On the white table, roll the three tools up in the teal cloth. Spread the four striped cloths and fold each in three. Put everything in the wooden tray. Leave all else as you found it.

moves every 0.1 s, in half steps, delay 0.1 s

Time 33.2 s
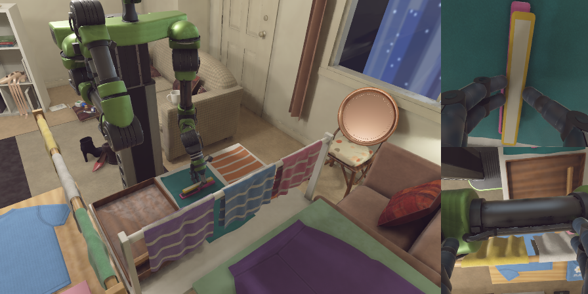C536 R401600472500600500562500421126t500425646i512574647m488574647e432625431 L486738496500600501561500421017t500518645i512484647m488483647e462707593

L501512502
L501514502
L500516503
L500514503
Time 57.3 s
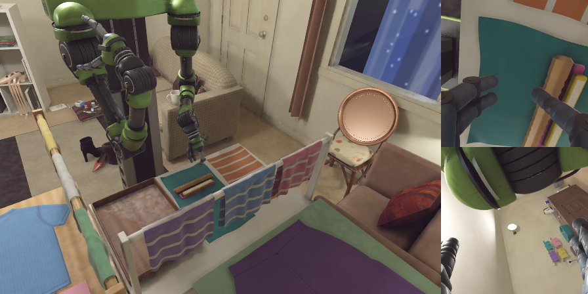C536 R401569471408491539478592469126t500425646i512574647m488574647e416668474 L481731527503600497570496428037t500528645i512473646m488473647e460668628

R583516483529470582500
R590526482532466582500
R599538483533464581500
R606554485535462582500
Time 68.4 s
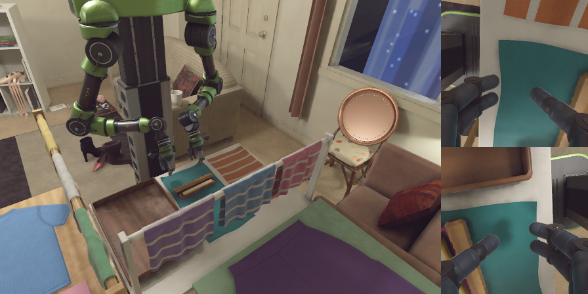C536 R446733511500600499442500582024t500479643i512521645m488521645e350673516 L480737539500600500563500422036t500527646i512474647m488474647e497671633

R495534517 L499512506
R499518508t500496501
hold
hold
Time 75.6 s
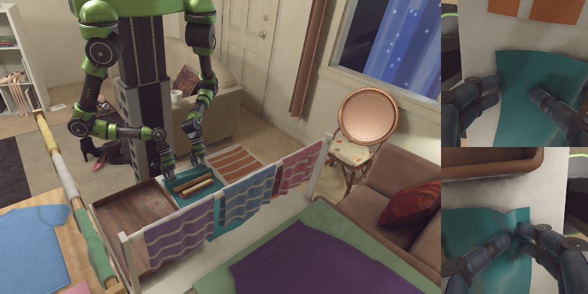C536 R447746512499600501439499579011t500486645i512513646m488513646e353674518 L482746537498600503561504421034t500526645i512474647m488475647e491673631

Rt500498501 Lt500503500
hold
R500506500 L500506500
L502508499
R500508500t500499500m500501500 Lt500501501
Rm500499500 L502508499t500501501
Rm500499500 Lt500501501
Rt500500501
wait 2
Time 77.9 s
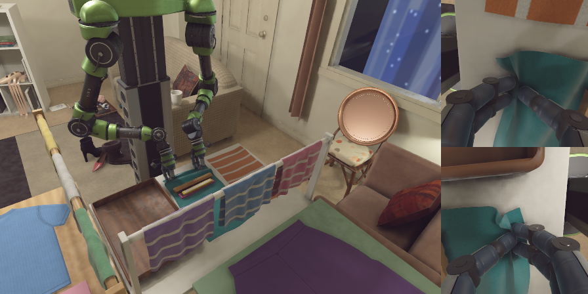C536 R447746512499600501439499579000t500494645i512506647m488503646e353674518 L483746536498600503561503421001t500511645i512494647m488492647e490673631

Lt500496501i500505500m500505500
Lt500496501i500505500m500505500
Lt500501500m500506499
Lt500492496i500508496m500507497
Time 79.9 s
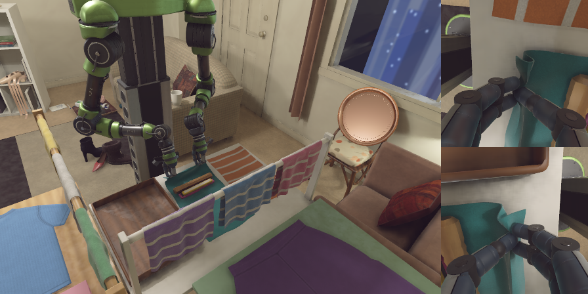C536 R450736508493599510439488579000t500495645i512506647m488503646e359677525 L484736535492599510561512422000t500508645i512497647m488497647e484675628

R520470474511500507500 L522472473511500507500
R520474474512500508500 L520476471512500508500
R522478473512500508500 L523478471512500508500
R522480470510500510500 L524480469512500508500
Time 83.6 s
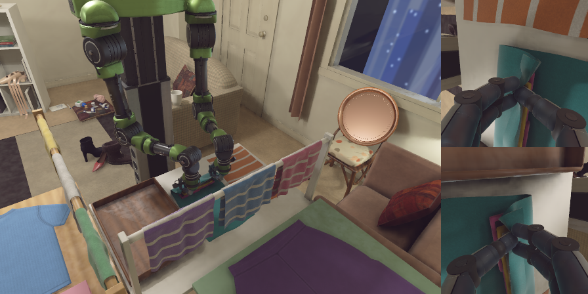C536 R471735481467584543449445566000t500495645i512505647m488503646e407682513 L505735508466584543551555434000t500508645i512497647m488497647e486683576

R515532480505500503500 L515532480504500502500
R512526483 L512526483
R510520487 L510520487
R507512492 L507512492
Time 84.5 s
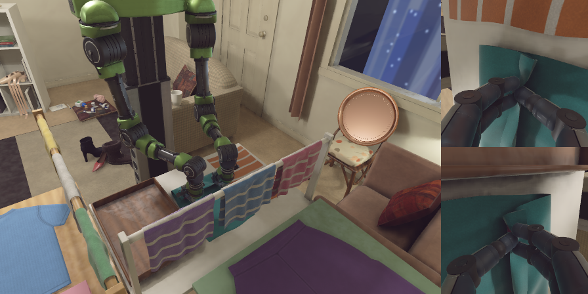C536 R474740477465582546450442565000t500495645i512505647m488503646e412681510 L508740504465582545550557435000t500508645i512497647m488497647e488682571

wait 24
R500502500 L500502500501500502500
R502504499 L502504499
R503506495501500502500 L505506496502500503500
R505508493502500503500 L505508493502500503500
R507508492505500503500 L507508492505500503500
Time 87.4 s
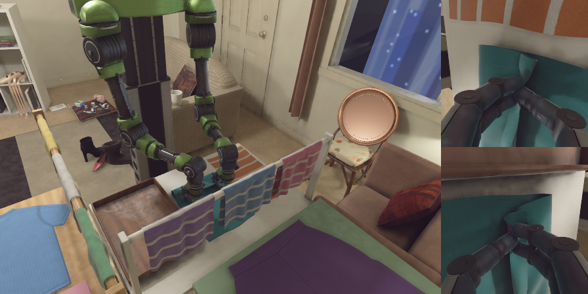C536 R474741477465581546450442564000t500495645i512505647m488503646e413681509 L508741503464581546550558436000t500508645i512497647m488497647e488681569

R507508492505500503500 L507510492505500503500
R505508493505500503500 L505508493
R503508495 L503508495
L502504496501500502500
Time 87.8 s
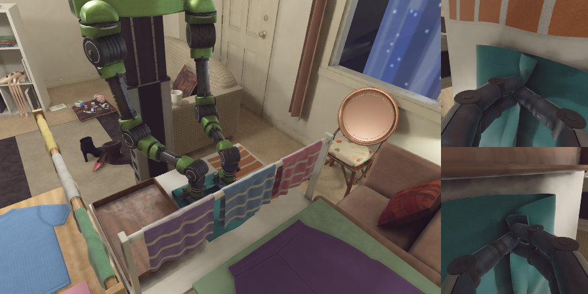C536 R475742476463579548451439563000t500495645i512505647m488503646e415680507 L509742502463579548548561437000t500508645i512497647m488497647e490681567

hold
hold
hold
hold
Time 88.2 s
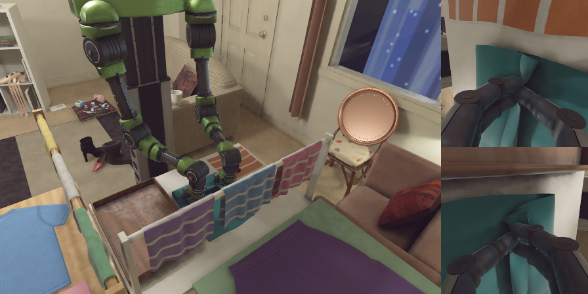C536 R475742475463579549452439562000t500495645i512505647m488503646e416680507 L509742502462579549548562438000t500508645i512497647m488497647e490680566

Rt500517490i500486493m500488493 Lt500481490i500515491m500514492
Rt500505495i500497496m500499497 Lt500493495i500503496m500502496
Rt500490500i500509499m500512500 Lt500507499i500489499m500489499
Rt500485501i500513500m500516501 Lt500512501i500485500m500485501
Rt500484502i500514501m500516502 Lt500514502i500484500m500485501
Rt500491501i500508501m500508501 Lt500508502i500491501m500492501
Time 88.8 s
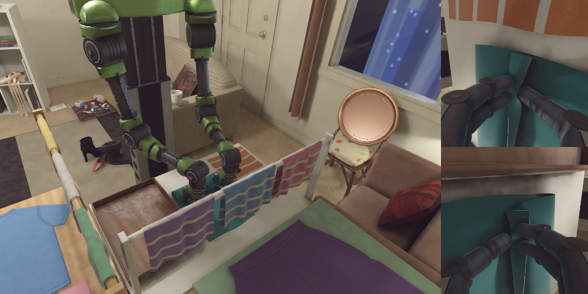C536 R475742475463579549452439562017t500482645i512516646m488517646e416680507 L509742502462579549548562438017t500518645i512484646m488484647e490680566

Rt500497500 Lt500502500
hold
hold
Li500501500
hold
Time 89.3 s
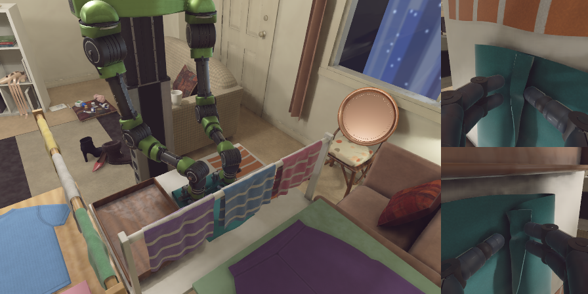C536 R475742475463579549452439562023t500479645i512519646m488519647e416680507 L509742502462579549548562438022t500520645i512481647m488481647e490680566

hold
R502498496 L503498498499500498500t500501500
R505494491499500498500t500499500i500501500m500501500 L507494492i500499500m500499500
R512488483496500498500 L513488484496500495500t500501500
R514484479495500497500t500498500i500502500m500502500 L517484479495500497500t500502500i500498500m500498500
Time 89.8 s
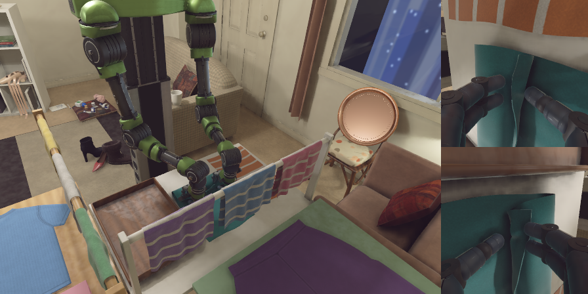C536 R476741474463579548451439563024t500479645i512520646m488520647e416680506 L510741501463579548549561437023t500521645i512481647m488480647e490680565

R514478479493500495500t500499500 L516480482493500495500
R509476483492500493500t500498500i500502500m500502500 L514476486491500495500t500502500i500497500m500498500
R501474489486500488500 L509472495486500488500
R495470494479500483500t500498500i500502500m500502500 L505470503480500485500t500502500i500497500m500498500
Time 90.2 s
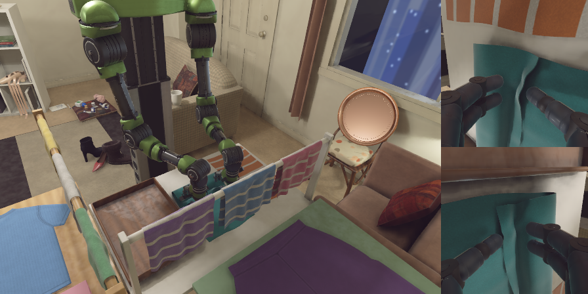C536 R478738471466583545449444565028t500477645i512522646m488522647e416680506 L513738498466583544551556435028t500523645i512478647m488478647e491680565

R490468497474500480500i500502500 L503468508475500481500m500498500
R486466498472500481500t500498500i500503500m500503500 L503468510474500480500t500503500i500498500m500497500
R485466497472500481500t500498500m500502500 L503466510473500478500t500502500
R486466496474500480500t500498500i500502500m500502500 L506466511473500478500t500502500i500498500m500498500
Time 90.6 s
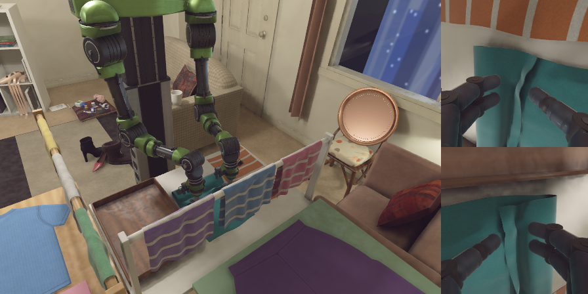C536 R477732470475592532444460573033t500475645i512524647m488524647e408682512 L514732499475591532556541428033t500526645i512476647m488476647e487682574

R486470496478500482500 L506468511476500483500
R489474496482500486500 L506474508482500486500
R493484498488500492500 L502484506488500492500
hold
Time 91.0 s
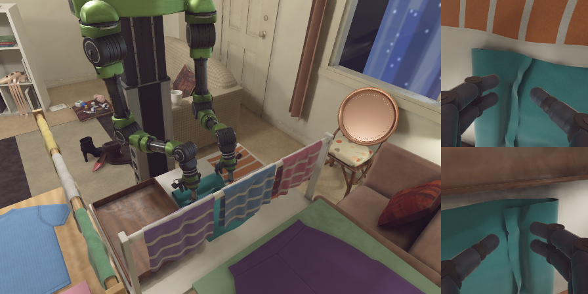C536 R475728469484596522441473576035t500474645i512525647m488525647e402683516 L515728500483596521559527424035t500527645i512474647m488475647e484683581

hold
hold
R498502501
hold
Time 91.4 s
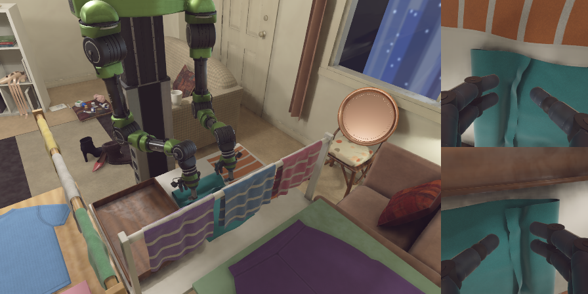C536 R475728468484597521441474576035t500474645i512525647m488525647e401683516 L515728500484597520559526424035t500527645i512474647m488475647e484683582

hold
hold
R497502502
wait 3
R510502490496500498500 L507502489498500497500
R521502478493500495500 L516502475493500495500
R539502459489500493500 L530502454491500492500
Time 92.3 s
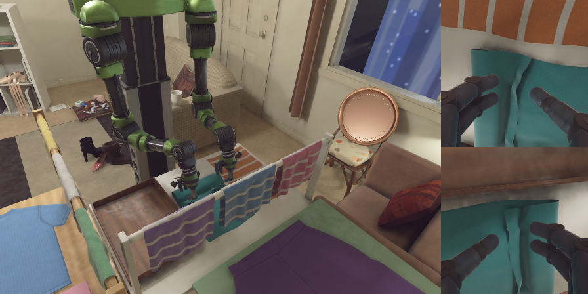C536 R475728468485597520441475577035t500474645i512525647m488525647e402683516 L516728499485597520559525423035t500527645i512474647m488475647e484683581

R551504445487500490500 L540504438487500490500
R559504436486500488500 L546504426486500488500
R559506433484500487500 L549506423483500488500
R559506433482500486500 L547506424482500486500
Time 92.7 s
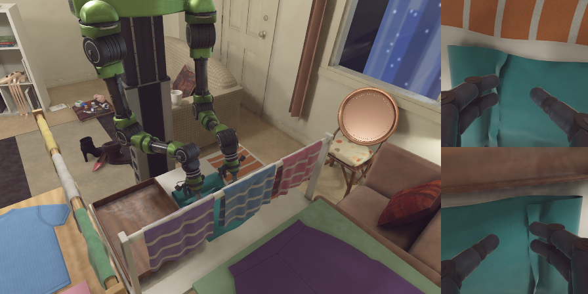C536 R484728459490599514440483578035t500474645i512525647m488525647e408682512 L522728489490598514560517422035t500527645i512474647m488475647e487682574

R557508434482500486500 L546508426482500486500
R557510437482500486500 L545510428482500486500
R556512435483500485500 L545512428483500488500
R554518436486500488500 L545518428487500490500
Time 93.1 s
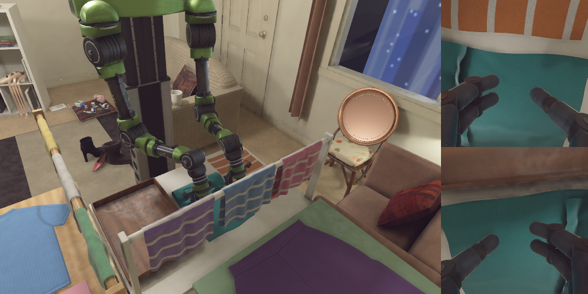C536 R493729448496600504439494579035t500474645i512525647m488525647e414680508 L530729477497600505561506421035t500527645i512474647m488475647e489681567

R553524435 L545524428489500493500
R553534438493500495500 L544534430492500493500
R550540440495500497500 L542542434
R541542449495500497500 L536542446495500497500
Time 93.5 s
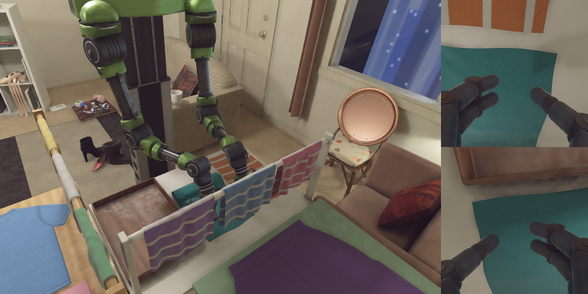C536 R502734438501600500439501579035t500474645i512525647m488525647e422677501 L537733465500600499561499421035t500527645i512474647m488475647e494678558

R532534460 L528534458
R519522475 L517522474
hold
L500504497499500498500
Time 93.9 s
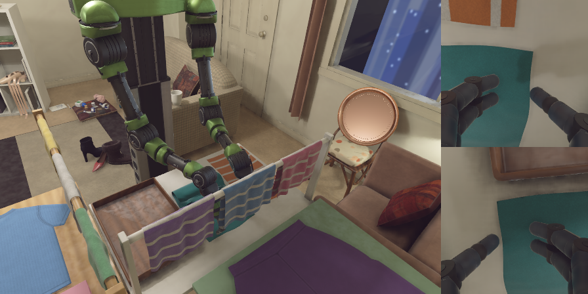C536 R507739432501600498439502579035t500474645i512525647m488525647e426675498 L542738458501600498561498421035t500527645i512474647m488475647e496675553

R498502501499500498500 L498502501
hold
hold
R500508500501500502500i500499500m500499500 L501508502501500502500t500499500i500501500m500501500
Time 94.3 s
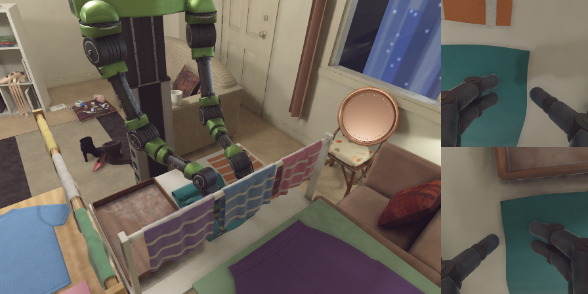C536 R508739431502600497439503579035t500474645i512525647m488525647e426675497 L542739458502600497561497421035t500527645i512474647m488475647e496675553

R502516499502500503500t500503500i500497500m500497500 L503516500504500502500t500497500i500503500m500503500
R503526498507500505500t500505499i500496499m500495499 L504524499505500503500t500495499i500505499m500505499
R503530498507500505500t500503500i500497500m500498500 L505530496507500505500t500498500i500503500m500503500
R502530499507500505500t500505499i500496499m500495499 L503530498507500505500t500495499i500505499m500505499
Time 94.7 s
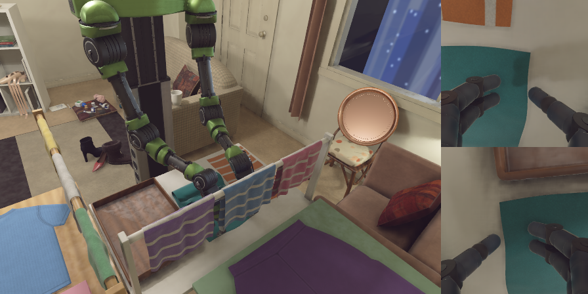C536 R508741431500600499439501579029t500477645i512523646m488522646e428673496 L543741458501600499561499421029t500523645i512477647m488478646e498674550

R500526500t500499500i500501500m500499500 L502528499t500500501i500501500m500499500
R498522501t500499500i500501500m500501500 L500522500i500499500m500499500
R498518501t500498501i500501501 L500518503
L500512503t500501500
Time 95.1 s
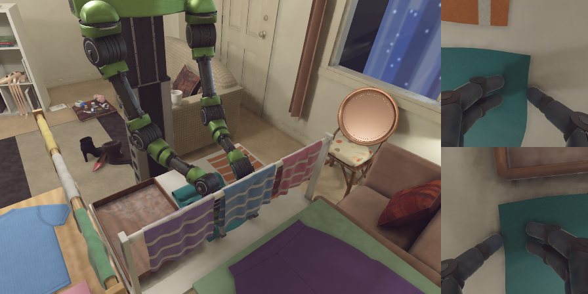C536 R508745431498600502439498579027t500477645i512522646m488521646e430672494 L543746457499600502561502421027t500523646i512479647m488478646e499673548

R498508501 L498508501
hold
L498506501
hold
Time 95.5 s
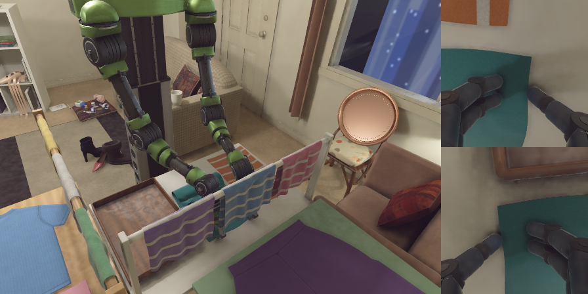C536 R508746431499600501439498579028t500477645i512522647m488522646e430672494 L543746457499600502561502421027t500522645i512478647m488478646e499673548

hold
Rt500505500i500494500m500496500 Lt500496500i500505500m500504500
hold
Rt500505500m500495500 Lt500495500i500505500m500505500
Rt500505500i500494500m500495500 Lt500495500i500505500m500505500
Rt500505500i500494500m500495500 Li500505500m500505500
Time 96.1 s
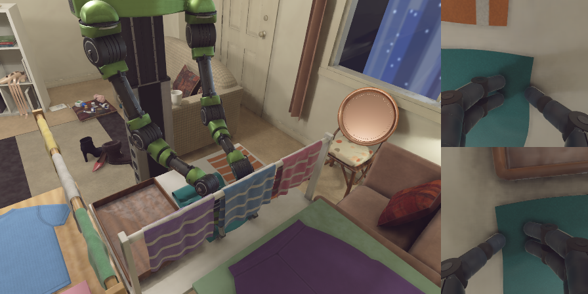C536 R508746431499600501439498579019t500482645i512518647m488518646e430672494 L543746457499600502561502421020t500519645i512482647m488482646e499673548

Rt500505500i500494500m500495500 Lt500495500i500505500m500505500
Rt500505500i500494499m500495500 Lt500495500i500506500m500505500
Rt500505500i500494499m500495500 Lt500495500i500506500m500505500
Rt500505500i500494500m500495500 Lt500495500i500506500m500505500
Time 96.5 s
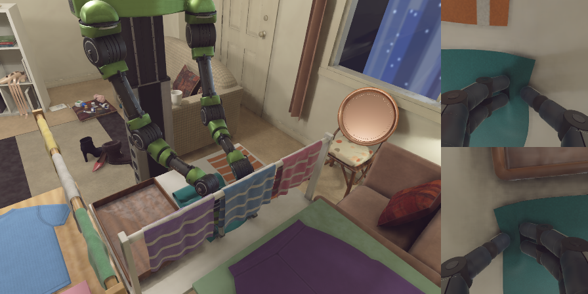C536 R508746431498600501439498579008t500487646i512513647m488512647e430672494 L543746457499600502561502421009t500514645i512487647m488487647e499673548

Rt500505500i500495500m500495500 Lt500495500i500506500m500505500
R498508501t500506500i500495500m500495500 Lt500495500i500506500m500505500
Rt500506500i500494500m500495500 Lt500495500i500506500m500505500
Rt500506500i500494500m500495500 Lt500495500i500506500m500505500
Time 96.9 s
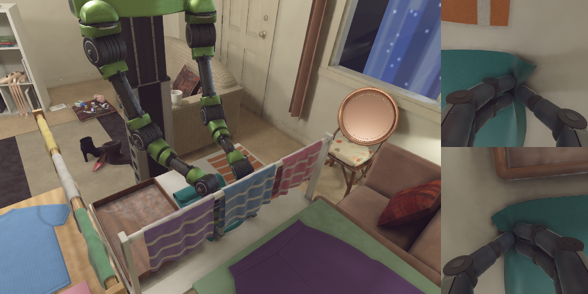C536 R508746431499600501439498579000t500493646i512508647m488508647e430672494 L543746457499600502561502421000t500509646i512493647m488492647e499673548

Rt500506499i500493499m500494499 Lt500494499i500507499m500506499
Rt500502499i500498499m500494499 Lt500499499i500502499m500507499
Rt500507497i500494497m500495498 Lt500490495i500510496m500509496
Rt500515492i500488494m500489495 Lt500482491i500516493m500514493
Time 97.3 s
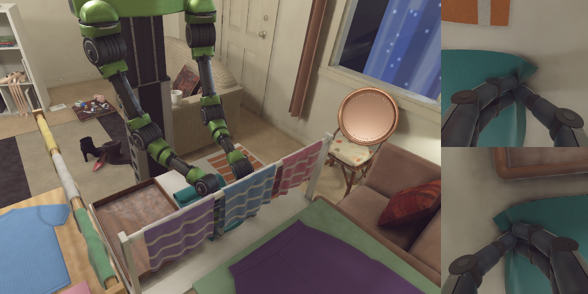C536 R508746431499600502439498579000t500494647i512506647m488506647e431672494 L543746457499600502561502421000t500508646i512494648m488495648e499672548

Rt500522488i500482492m500484492 Lt500476487i500520490m500518490
Rt500523487i500481491m500482491
hold
Rt500520488m500483491
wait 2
R497506502500500500500 L500504503
R495500504499500498500 L498500504499500498500
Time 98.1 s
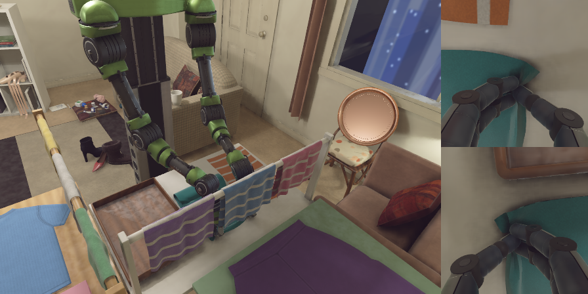C536 R508746430499600502439498579000t500498645i512503647m488505647e431672494 L543746457499600502561502421000t500507646i512496647m488495647e499673548

R495492507495500497500 L498490507495500497500
R492484509493500495500 L495480509493500495500
R492474512492500493500 L493472513491500495500
R488466514491500492500 L488464514489500493500
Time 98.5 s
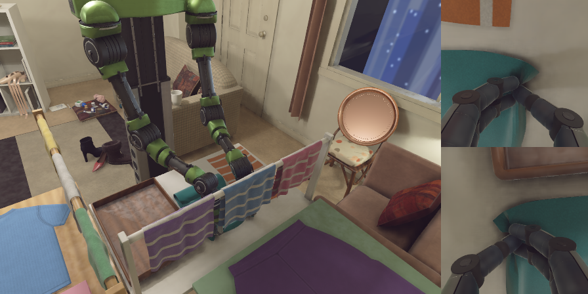C536 R508744431501600499439502579000t500500644i512503646m488503646e427674497 L543743458501600499561499421000t500507646i512496647m488495647e497675551

R488458517488500492500 L485460520488500492500
R483454521487500490500 L483454521487500490500
R481448525484500490500 L481448525486500488500
R478442527483500488500 L480442529484500487500
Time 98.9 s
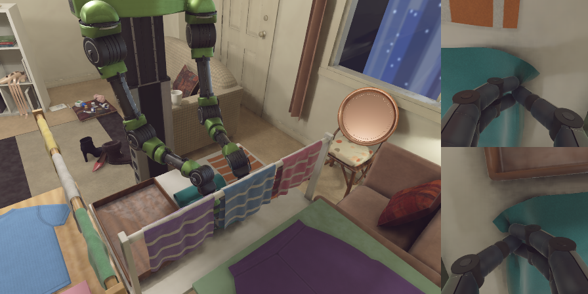C536 R505736434506599492439510579000t500500644i512503646m488503646e420678502 L540736461506599492561490421000t500507646i512496647m488495647e493678559

R475438533483500488500 L475438533484500487500
R472436535483500488500 L473436537483500485500
R470438539484500487500 L470438539483500488500
R468442540484500487500 L470442542483500488500
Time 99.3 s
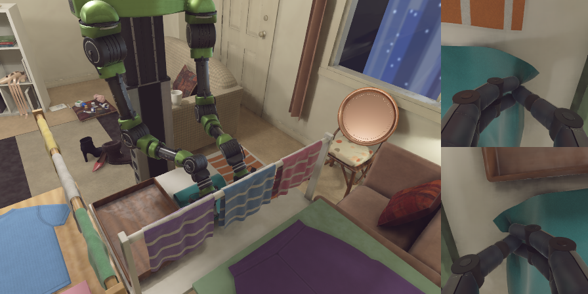C536 R501726439513598483440522577000t500500644i512503646m488503646e411681510 L536726466514598483560478423000t500506646i512496647m488495647e488682570

R466444547486500488500 L465444546484500490500
R461444551486500488500 L460444550486500488500
R458444556487500490500 L457444555487500490500
R453448560487500490500 L456446560487500490500
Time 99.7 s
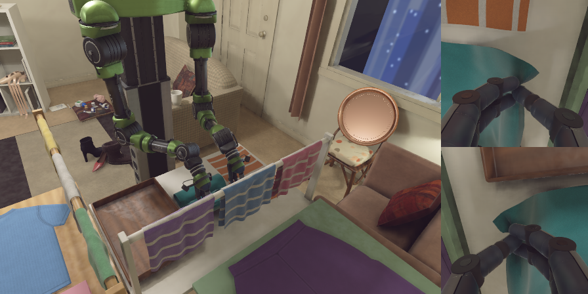C536 R496717446520595475442532575000t500500644i512503646m488503646e401683517 L531717473519595475558468425000t500506646i512496647m488495647e483683582

R450454563485500491500 L453454563487500490500
R450464565487500490500 L450464565487500490500
R450474565 L450474565
R453484566 L450484565
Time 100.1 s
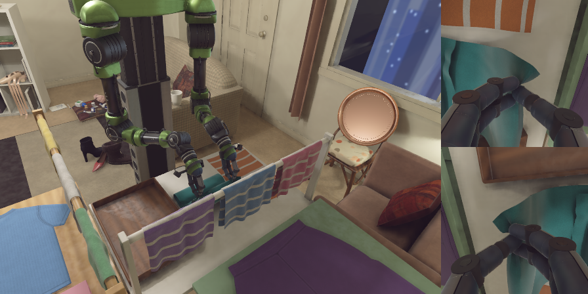C536 R488710456525592468444540572000t500500644i512503646m488503646e388683524 L523710483524592468556460427000t500506646i512496647m488495647e479683596

R450490565501500502500 L450490565501500502500
R450494565507500505500 L450494565505500503500
R447496568508500507500 L449496568508500507500
R449498568508500507500 L449498568508500507500
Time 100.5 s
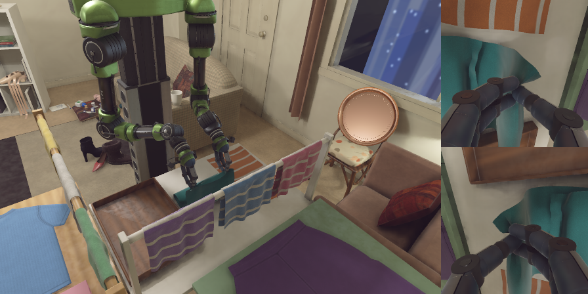C536 R480708467524592470444538573000t500500644i512503646m488503646e378682527 L515708494523592469556461427000t500506646i512496647m488495647e478682607

R454500562507500505500 L454498562507500505500
R463500550505500503500 L462500548505500503500
R475502530 L476500531
hold
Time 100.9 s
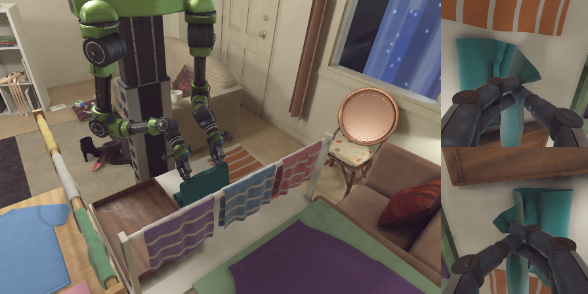C536 R474707475522594472443535574000t500500644i512503646m488503646e372681528 L509707502521594472557465426000t500506646i512496647m488495647e478680614

R497504505501500502500
L498502501
hold
hold
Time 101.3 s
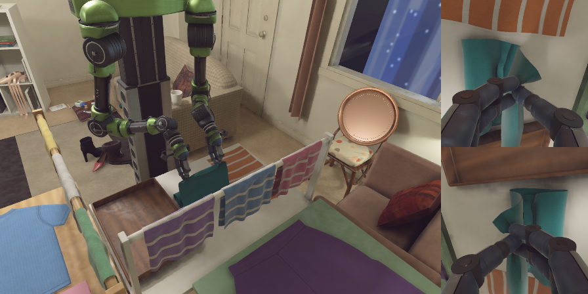C536 R473708476521594473443534574000t500500644i512503646m488503646e370681528 L508707503521594473557465426000t500506646i512496647m488495647e479680615

R497502502 L497502502501500502500
R490504513502500503500 L490506513504500502500
R480506526507500505500 L480508526507500505500
R469512545512500508500 L466514545512500508500
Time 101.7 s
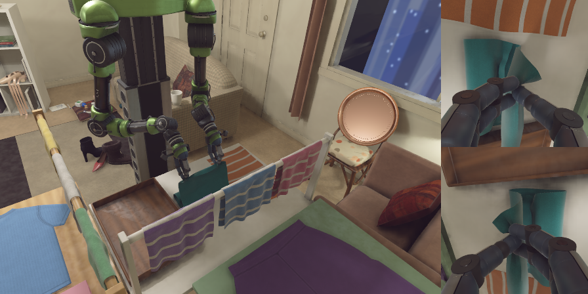C536 R472708477520594474442533575000t500500644i512503646m488503646e370680528 L507708504520594474558467425000t500506646i512496647m488495647e479679616

R458518559516500510500 L456518558514500512500
R453524566518500514500 L451524564518500514500
R451528567520500515500 L450526565520500515500
R453530563518500514500 L453530563520500515500
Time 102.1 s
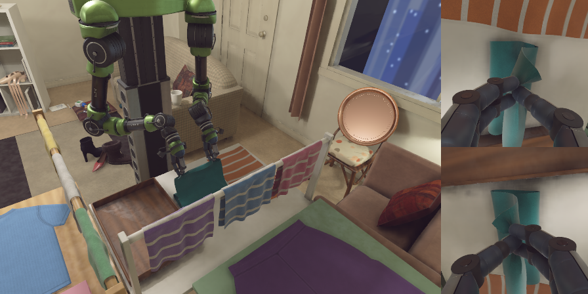C536 R465711487514598483440522577000t500500644i512503646m488503646e364679527 L500711514514597482560478423000t500506646i512496647m488495647e481678622

R456532560517500512500 L455534559518500514500
R456536558514500512500 L458538556514500512500
R459540555510500510500 L458540554512500508500
R460546552509500508500 L460544552511500507500
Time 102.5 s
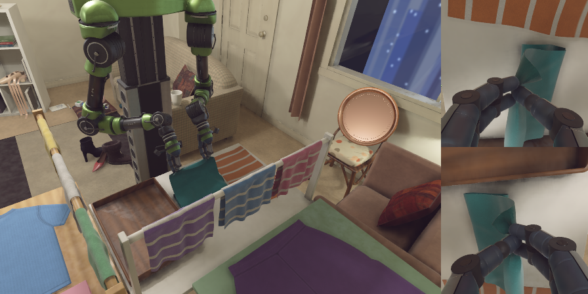C536 R458716496508599491439512578000t500500644i512503646m488503646e358677525 L492716523507599491561489421000t500506646i512496647m488495647e484675627

R462548548509500508500 L463548550509500505500
R465550543511500507500 L466550545509500508500
R470550539511500507500 L470552542509500508500
R473554537 L473552537
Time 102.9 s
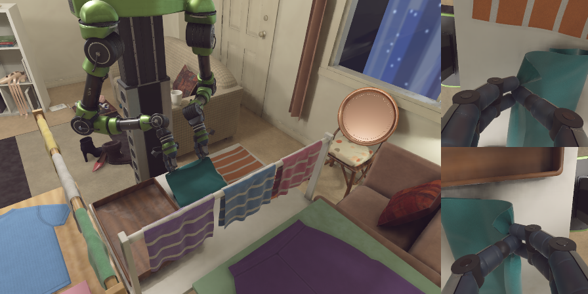C536 R452724504504600495439506579000t500500644i512503646m488503646e353675522 L487724530503600496561495421000t500506646i512496647m488495647e489673632

R475554533507500505500 L473554534505500503500
R476556531 L476556531505500503500
R478556527504500502500 L478556527
R481554525504500502500 L482554522504500505500
